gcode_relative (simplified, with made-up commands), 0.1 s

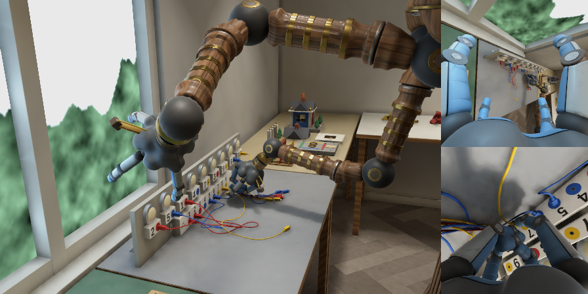R 785 -276 40, 64 0 -77, 77 1 64, 0, tips 0 18 152, 13 0 177, 0 -24 110, -13 0 177. L 704 455 439, 61 -61 -51, 56 -13 82, 195, tips 0 110 179, 110 0 179, 0 -110 179, -110 0 179. Base. Camera 186 1276 747, 37 -88 -29, -93 -38 -3

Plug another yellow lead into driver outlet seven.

T1 G91 G1 X4.4 Y0.9 Z1.1 A0.0 B-0.4 C0.1 S0.0
